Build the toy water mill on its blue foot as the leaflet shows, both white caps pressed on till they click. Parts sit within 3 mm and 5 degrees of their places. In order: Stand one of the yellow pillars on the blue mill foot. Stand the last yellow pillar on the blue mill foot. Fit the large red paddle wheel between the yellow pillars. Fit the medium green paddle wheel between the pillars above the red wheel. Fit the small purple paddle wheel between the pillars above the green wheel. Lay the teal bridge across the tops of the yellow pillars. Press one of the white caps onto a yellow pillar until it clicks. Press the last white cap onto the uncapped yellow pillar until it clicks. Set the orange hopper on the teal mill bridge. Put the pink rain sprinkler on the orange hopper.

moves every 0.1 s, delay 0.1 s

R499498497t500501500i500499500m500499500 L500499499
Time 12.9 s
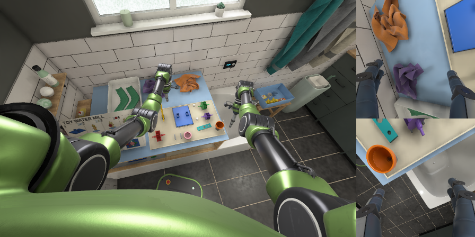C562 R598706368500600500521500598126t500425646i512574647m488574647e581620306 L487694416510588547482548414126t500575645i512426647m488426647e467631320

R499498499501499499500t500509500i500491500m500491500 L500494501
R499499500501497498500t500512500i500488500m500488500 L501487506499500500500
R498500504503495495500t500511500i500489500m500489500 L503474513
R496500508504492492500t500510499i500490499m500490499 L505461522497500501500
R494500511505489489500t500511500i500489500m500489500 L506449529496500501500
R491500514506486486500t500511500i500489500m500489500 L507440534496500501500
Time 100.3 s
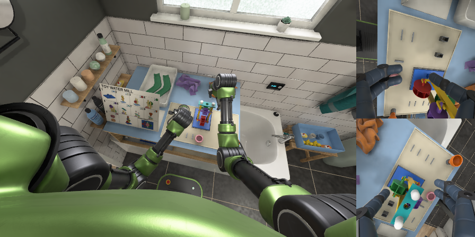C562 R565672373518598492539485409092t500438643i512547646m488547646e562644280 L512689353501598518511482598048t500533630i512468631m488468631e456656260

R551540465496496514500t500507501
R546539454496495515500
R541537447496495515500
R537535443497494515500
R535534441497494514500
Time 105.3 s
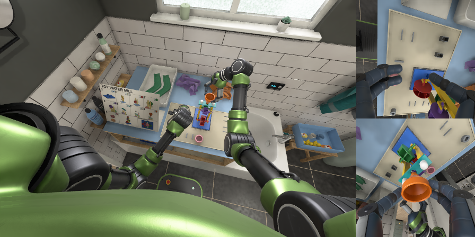C562 R552659375474594477559496419049t500468644i512534646m488533646e568636292 L512689352501598518511482598048t500533630i512468631m488468631e456656260

hold
hold
hold
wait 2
R499502499500500499500
R498504499499500497500
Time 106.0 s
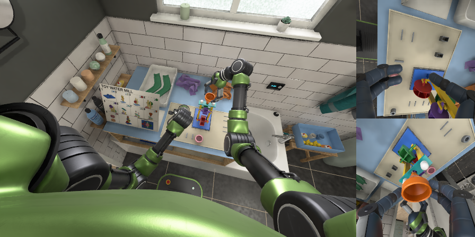C562 R552659375474594477559497419049t500468644i512534646m488533646e568636293 L512689352501598518511482598048t500533630i512468631m488468631e456656260

R498506500498500496500
R498507500
R499507499
R499507499
R500507499
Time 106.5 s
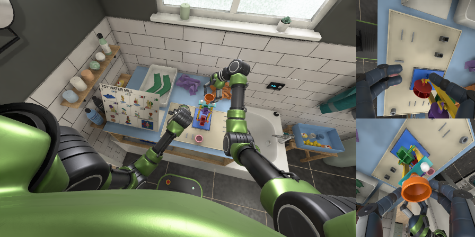C562 R552662376477594475559493419049t500468644i512534646m488533646e567636293 L512689352501598518511482598048t500533630i512468631m488468631e456656260

R500507499
R500507499
R499507498m500471491
hold
hold
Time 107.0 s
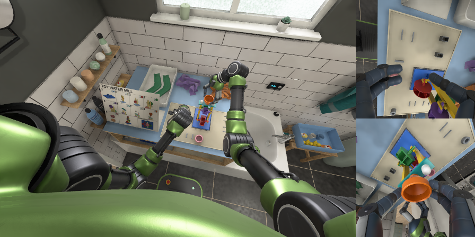C562 R551665376477594475559493419049t500467644i512534646m488533646e567636293 L512689352501598518511482598048t500533630i512468631m488468631e456656260

R500500499
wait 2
Rt500521495i500482496m500482496
R500499499t500504500i500497500m500497500
Rt500499500i500501500m500501500
Rt500498500i500502500m500502500
Rt500497500i500503500m500503500
R500498499t500494500i500506500m500506500
R501493500t500485500i500513500m500514500
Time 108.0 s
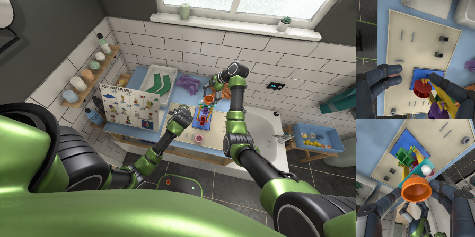C562 R552665376478594475559493419056t500464645i512537646m488536646e567636292 L512689352501598518511482598048t500533630i512468631m488468631e456656260

R501486501t500487501i500511500m500512500
R496480495501500500500t500492501m500508500
R488479486502501499500
R479493470503502499500
R474511457503502499500
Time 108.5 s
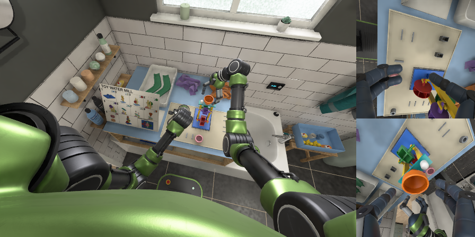C562 R550660374478595477558494419081t500450646i512548646m488549647e566636292 L512689352501598518511483598048t500533630i512468631m488468631e456656260

R477532449504503499500
R484546448503503499500
R492556451503503499500
R497561455502503499500
R500564459
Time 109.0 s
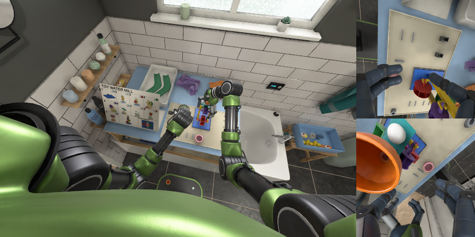C562 R543674356478596482555497417081t500450646i512549646m488549647e563648273 L512689353501598518511482598048t500533630i512468631m488468631e456656261

R501566462501503499500
R502568465
R502568467501503499500
R502565469501503499500
R502560472
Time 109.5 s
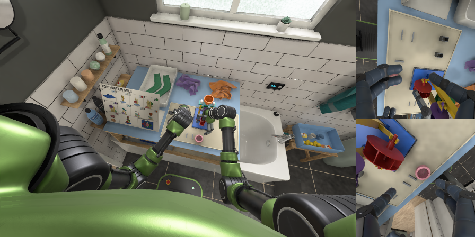C562 R544698344479596484552497415081t500451646i512549646m488549647e562655252 L512689353501598518511482598048t500533630i512468631m488468631e456656261

R501547478500502500500
R501533484
R500519491500501500500
R500510495
hold
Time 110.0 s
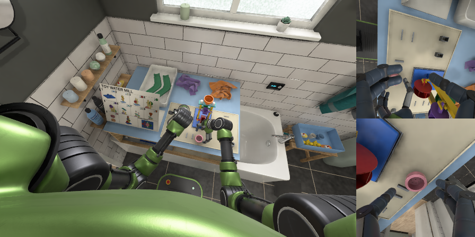C562 R544716335479596484550497414081t500451646i512549646m488549647e562656243 L512689353501598518511482598048t500533630i512468631m488468631e456656261

hold
hold
hold
R497508497t500505500i500494500m500495500
R495517496501500500500
R494524495m500495500
